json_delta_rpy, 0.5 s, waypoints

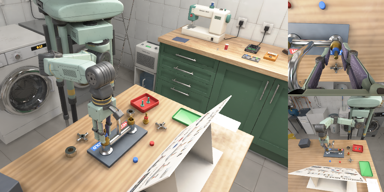R 748 -240 102, 1 -1 -100, 31 -95 1, 29. Base. Camera 1291 -498 681, -65 52 -56, 59 80 6

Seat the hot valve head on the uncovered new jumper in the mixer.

{"arm": {"position": {"x": -5.1, "y": 19.7, "z": 73.8}, "rotation": {"roll": 0.0, "pitch": 0.0, "yaw": -0.5}, "grip": 0.27}, "base": {"forward": -0.1, "left": -0.1, "turn_left": 0.0}}
